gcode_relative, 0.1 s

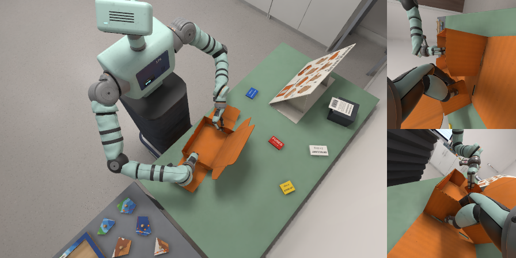R 433 -124 28, -20 11 -97, -12 98 14, 0, tips 12 36 104, 17 44 105, 3 47 106. L 438 106 51, 64 -5 -77, -6 99 -11, 0, tips 10 -34 103, 17 -43 106, 3 -42 105. Base. Camera 704 -329 1143, -31 27 -91, 72 69 -4

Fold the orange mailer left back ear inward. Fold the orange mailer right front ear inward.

T1 G91 G1 X0.0 Y0.0 Z0.0 A0.1 B0.0 C0.1 S0.1
T2 G91 G1 X-1.5 Y-0.2 Z-2.2 A0.4 B-3.0 C0.0 S0.0
